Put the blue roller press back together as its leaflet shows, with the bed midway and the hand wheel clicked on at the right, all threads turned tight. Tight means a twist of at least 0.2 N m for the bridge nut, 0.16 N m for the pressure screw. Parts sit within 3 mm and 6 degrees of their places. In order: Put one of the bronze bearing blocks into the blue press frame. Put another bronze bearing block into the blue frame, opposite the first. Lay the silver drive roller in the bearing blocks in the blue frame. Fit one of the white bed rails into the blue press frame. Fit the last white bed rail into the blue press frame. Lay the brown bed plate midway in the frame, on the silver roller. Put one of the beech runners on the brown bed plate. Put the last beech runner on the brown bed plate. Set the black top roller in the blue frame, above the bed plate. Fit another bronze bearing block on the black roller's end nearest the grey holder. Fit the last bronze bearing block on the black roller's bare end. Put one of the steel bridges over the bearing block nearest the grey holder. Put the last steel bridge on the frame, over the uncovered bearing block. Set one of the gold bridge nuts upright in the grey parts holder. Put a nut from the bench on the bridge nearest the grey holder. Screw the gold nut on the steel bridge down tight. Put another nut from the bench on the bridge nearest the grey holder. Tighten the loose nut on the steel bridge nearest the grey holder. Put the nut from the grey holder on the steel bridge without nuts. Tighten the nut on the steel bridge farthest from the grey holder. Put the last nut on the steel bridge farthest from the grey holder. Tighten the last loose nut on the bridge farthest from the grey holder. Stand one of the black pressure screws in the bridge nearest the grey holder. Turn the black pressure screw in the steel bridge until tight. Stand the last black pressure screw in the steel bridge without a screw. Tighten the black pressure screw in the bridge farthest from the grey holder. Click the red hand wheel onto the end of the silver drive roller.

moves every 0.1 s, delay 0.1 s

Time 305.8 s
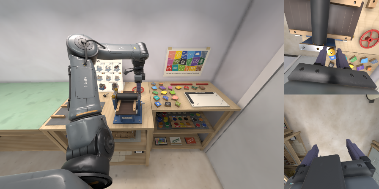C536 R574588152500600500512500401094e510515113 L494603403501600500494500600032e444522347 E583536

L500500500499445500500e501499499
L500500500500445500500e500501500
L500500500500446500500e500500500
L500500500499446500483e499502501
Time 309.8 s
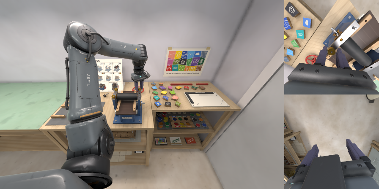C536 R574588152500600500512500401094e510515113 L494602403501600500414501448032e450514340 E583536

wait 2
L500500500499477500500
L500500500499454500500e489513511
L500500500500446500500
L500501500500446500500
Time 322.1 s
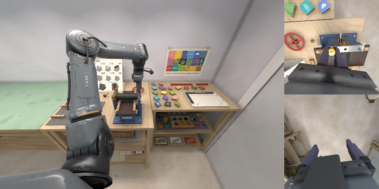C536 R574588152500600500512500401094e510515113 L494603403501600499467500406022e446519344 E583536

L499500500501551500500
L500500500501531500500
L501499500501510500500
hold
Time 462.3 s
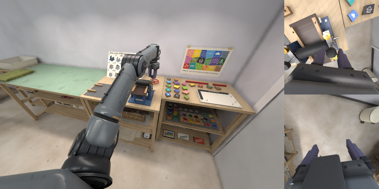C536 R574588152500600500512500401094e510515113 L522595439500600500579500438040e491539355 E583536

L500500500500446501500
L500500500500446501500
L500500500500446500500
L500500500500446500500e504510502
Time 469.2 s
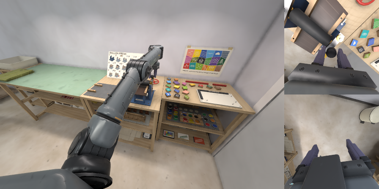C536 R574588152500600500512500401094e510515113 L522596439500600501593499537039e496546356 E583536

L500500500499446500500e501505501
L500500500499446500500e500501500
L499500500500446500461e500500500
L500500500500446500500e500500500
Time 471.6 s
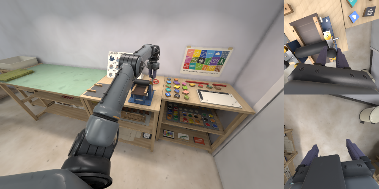C536 R574588152500600500512500401094e510515113 L522596440500600501568501427031e487540356 E583536

L499501499500548501500
L499501500499530501500
L499501500499512500500
hold
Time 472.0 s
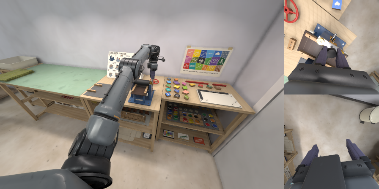C536 R574588152500600500512500401094e510515113 L522596439500600500513500401030e486545359 E583536

hold
L499501500500501500514
hold
hold
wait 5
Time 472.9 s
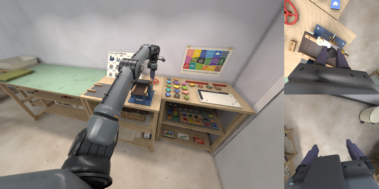C536 R574588152500600500512500401094e510515113 L522596439500600500511500401030e486545359 E583536

hold
hold
hold
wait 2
L500491500
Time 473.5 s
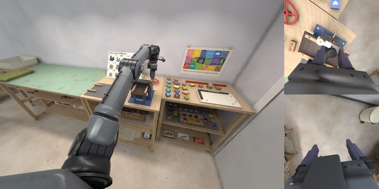C536 R574588152500600500512500401094e510515113 L521596439500600500510500401044e486545359 E583536

L500482500
L501482500
L500487500
L500494500
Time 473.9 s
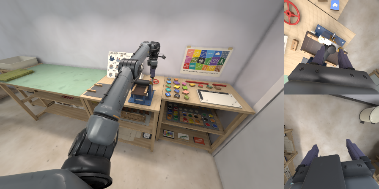C536 R574588152500600500512500401094e510515113 L522590439500600500510500401044e486545359 E583536

L500498500
hold
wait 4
L501500500
hold
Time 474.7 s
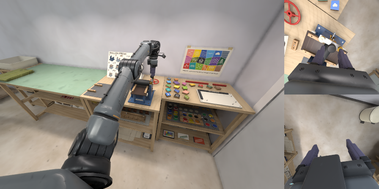C536 R574588152500600500512500401094e510515113 L522589440500600500510500401044e486546360 E583536

hold
hold
B501503500
B505512500
B510525500
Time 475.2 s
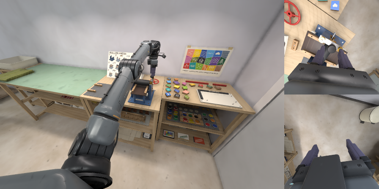C537 R574588152500600500512500401094e509515112 L522589439500600500510500401044e486545359 E583536

B514537500
B518546500
B521552501
B522556501
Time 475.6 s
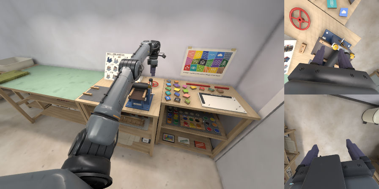C536 R574588152500600500512500401094e510515113 L522589439500600500510500401044e486546360 E583536

L500499501 B522556500
B521553500
B518547500
B515539500
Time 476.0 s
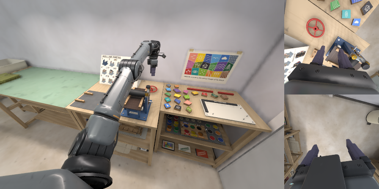C536 R574588152500600500512500401094e509515110 L522588440500600500510500401044e485546357 E583536

B511529500
B506515500
hold
hold
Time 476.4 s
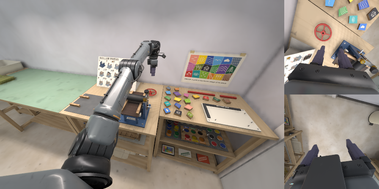C536 R574589152500600500512500401094e510515112 L522588440500600500510500401044e486546359 E583536

hold
hold
hold
hold
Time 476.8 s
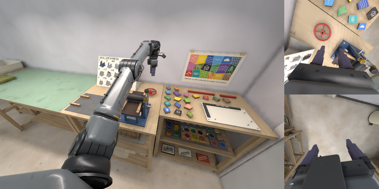C536 R574588152500600500512500401094e510515113 L522589440500600500510500401044e486546360 E583536

L496510503500498499514
L492521507501495498500
L489529510502490495500
L489532512503486493500
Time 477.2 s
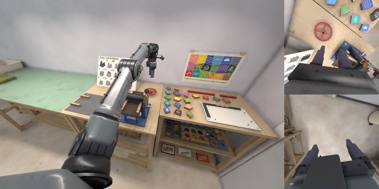C536 R574588152500600500512500401094e510515113 L519597442504600502518501402052e483546360 E583536

L491534512504484493500
L493535512504483493500
L497536512504483492500
L500538513504483492500
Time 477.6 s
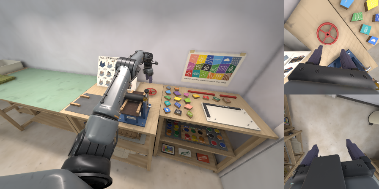C536 R574588152500600500512500401094e510515113 L516610447512599508540503408058e482544360 E583536

L503537512504484492500
L505537512504484492500
L507536511503484493500
L508535510503486494500
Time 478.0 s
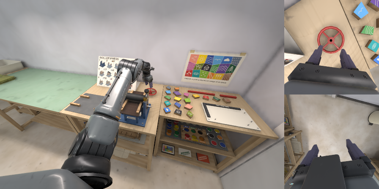C536 R574588152500600500512500401094e510515113 L517627452521596518562501421058e483547361 E583536

L507528508503492496500
L506521506501496498500
L504511504
L501503501
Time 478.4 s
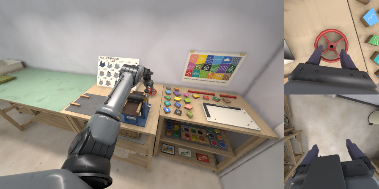C536 R574588152500600500512500401094e510515113 L520638455523595522571499429058e484554363 E583536

hold
hold
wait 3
L500500499
hold
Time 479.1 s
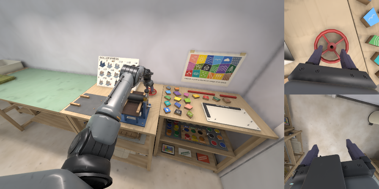C536 R574588152500600500512500401094e510515113 L520638455523595523571500429058e484555363 E583536

hold
L500500500
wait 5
L503508502
L506517505
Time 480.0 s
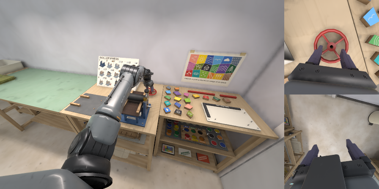C536 R574588152500600500512500401094e510515113 L520639455523595523571500429058e485554363 E583536

L506523506
L505522506501500500500
L503514504
hold
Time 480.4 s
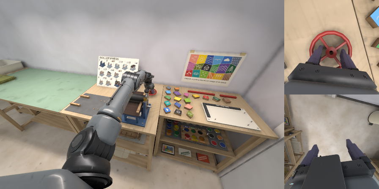C536 R574588152500600500512500401094e510515113 L523648458523595523571500429058e485564365 E583536

hold
L500499500500500500460
L500500500500500500460
L500500500500500500460
hold
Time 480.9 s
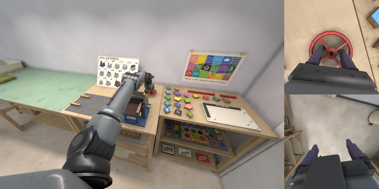C536 R574588152500600500512500401094e510515113 L523648458523595523571500429058e485566365 E583536

L500500500500500500460
L501500500500500500490
L501500500500500500490
L500500500500500500490
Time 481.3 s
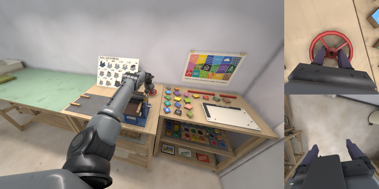C536 R574588152500600500512500401094e510515113 L523648458523595523571500429041e485566365 E583536

hold
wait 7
L498490499
L497479497
L499476499
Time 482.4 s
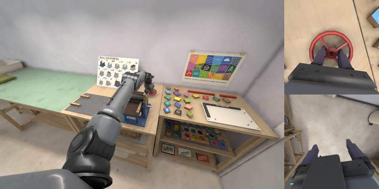C536 R574588152500600500512500401094e510515113 L522647458523595523571500429041e485564365 E583536

L499481500
L499489500
hold
hold
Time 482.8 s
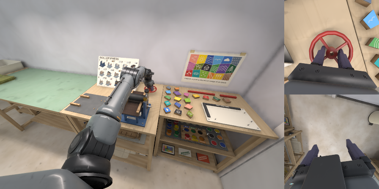C536 R574588152500600500512500401094e510515113 L522639457523595523571500429041e485558364 E583536

hold
B503498500
B511495500
B522491500
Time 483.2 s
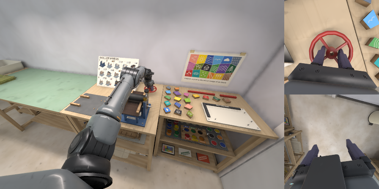C536 R574589152500600500512500401094e510515113 L521639457523595523571500429041e485558364 E583536

B534487500
L503499500 B544483500
B551480500
B556478500
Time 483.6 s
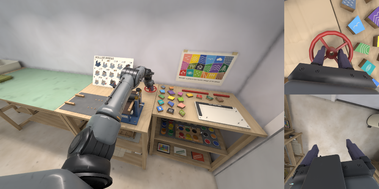C536 R574588152500600500512500401094e507515113 L522639457523595523571500429041e482558365 E583536

B558477500
B558477500
B554478500
B549481500
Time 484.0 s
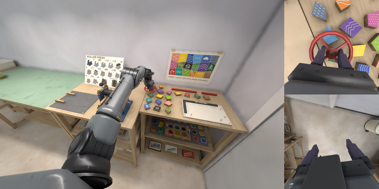C536 R574588152500600500512500401094e509515113 L522639457523595523571500429041e484558364 E583536

B541484500
B532487500
B521492500
B509496500
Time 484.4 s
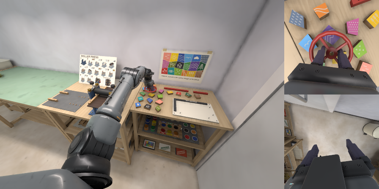C536 R574588152500600500512500401094e508515113 L522639457523595523571500429041e483558364 E583536

B501499492
B499501477
B500501459
B501500447
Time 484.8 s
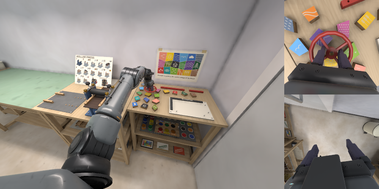C536 R574588152500600500512500401094e512515113 L522639457523595523571500429041e482558364 E583536

B501499442
B500499445
B500500455
B500500470
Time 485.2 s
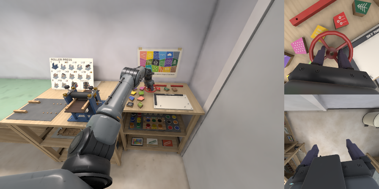C536 R574588152500600500512500401094e511515114 L522639457523595523571500429041e482558364 E583536

hold
hold
hold
hold
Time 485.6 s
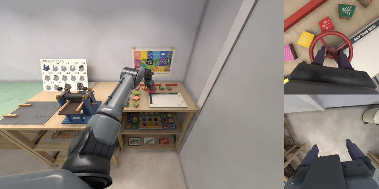C536 R574588152500600500512500401094e510515113 L522639457523595523571500429041e485558364 E583536

hold
hold
L499499499
L491497493500500501500
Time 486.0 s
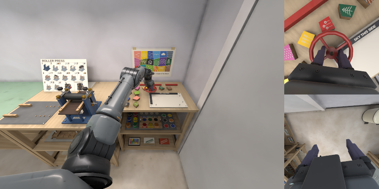C536 R574588152500600500512500401094e510515113 L522639457523595523571500429041e485558364 E583536

L482494487501499503500
L472490481502498508500
L464488477503497513500
L462488477504496516500
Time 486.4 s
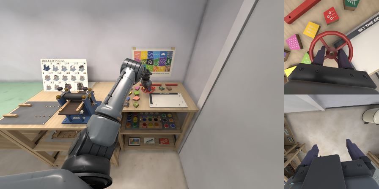C536 R574588152500600500512500401094e510515113 L512636451515596526572508431041e487546359 E583536

L463490477504495518500
L464490478504495518500
L465490479504495518500
L467491480504495517500e513484480
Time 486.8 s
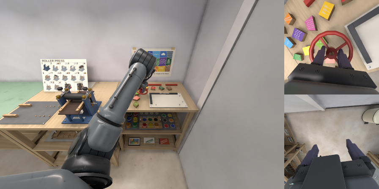C536 R574588152500600500512500401094e510515113 L496631441489594532572530437041e500534347 E583536

L470492481504496516500e490476488
L469492480504496516500e481477494
L467492478504495517500e484484496
L466492476504495518500e490491498
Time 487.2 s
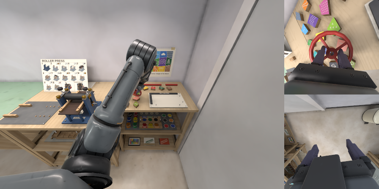C536 R574588152500600500512500401094e510515113 L482628432465586537566551445041e499525341 E583536

L466492476504495519500e496496498
L466492477504495519500e501500499
L466493477504495518500e505503500
L466494477505495518500e505506503
